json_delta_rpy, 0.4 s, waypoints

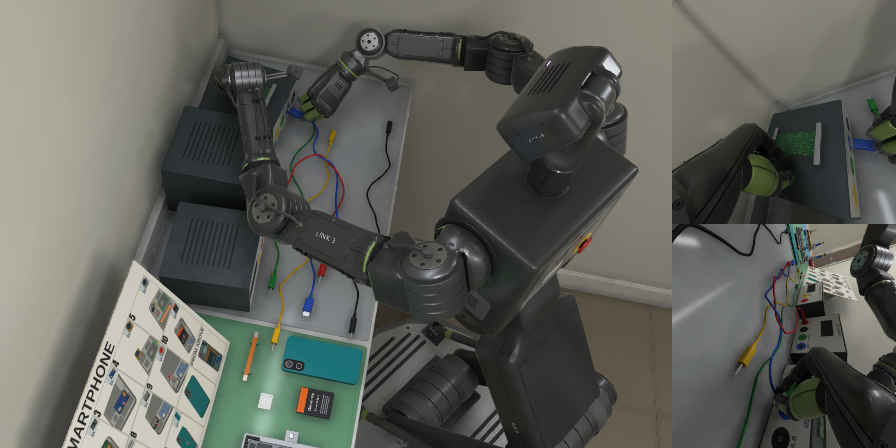R 591 -64 41, 51 31 -80, -48 88 4, 0, tips 16 37 125, 17 51 125, 6 44 70, -10 40 62, -21 40 56. L 676 48 97, 4 -3 -100, -89 46 -5, 0, tips 15 -37 125, 16 -57 126, 6 -44 75, -10 -40 66, -21 -39 59. Base. Camera -184 754 1345, 33 -43 -84, -70 -71 8

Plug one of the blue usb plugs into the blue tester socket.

{"right": {"position": {"x": 2.3, "y": -0.3, "z": -1.7}, "rotation": {"roll": 0.0, "pitch": 0.1, "yaw": 0.0}, "thumb": {"thumb_x": 0.0, "thumb_y": 7.2, "thumb_z": -2.0}, "index": {"index_x": 1.0, "index_y": -6.1, "index_z": -2.0}, "middle": {"middle_x": 0.0, "middle_y": 0.0, "middle_z": -1.3}, "ring": {"ring_x": 0.0, "ring_y": 1.0, "ring_z": -1.5}, "little": {"little_x": -0.2, "little_y": 0.7, "little_z": -1.5}}, "left": {"position": {"x": -1.7, "y": -0.1, "z": -24.9}, "rotation": {"roll": 0.2, "pitch": 0.4, "yaw": 0.4}, "thumb": {"thumb_x": 5.1, "thumb_y": -3.0, "thumb_z": -0.2}, "index": {"index_x": 0.0, "index_y": 0.1, "index_z": 0.0}, "middle": {"middle_x": 0.0, "middle_y": 0.0, "middle_z": -0.1}, "ring": {"ring_x": -0.1, "ring_y": -0.1, "ring_z": -0.1}, "little": {"little_x": 0.1, "little_y": 0.0, "little_z": -0.2}}, "base": {"forward": 0.1, "left": 0.1, "turn_left": 0.0}}
